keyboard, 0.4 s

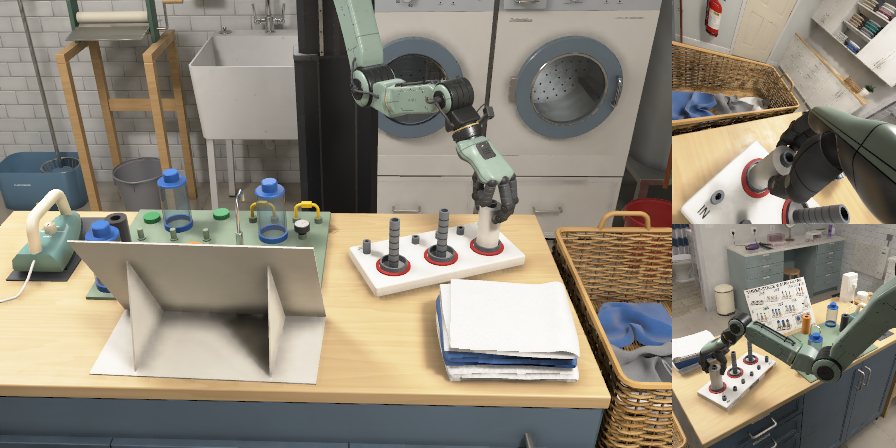R 327 736 1298, 1 100 0, 52 0 -85, 42, tips 19 24 149, 31 86 150, 8 85 150, -13 52 67. Camera 1725, -1 51 86, 100 2 0

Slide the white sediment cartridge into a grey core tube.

> e1 z11 thumb -1 -8 0 index 0 8 0 middle 0 8 0 ring 0 -1 4
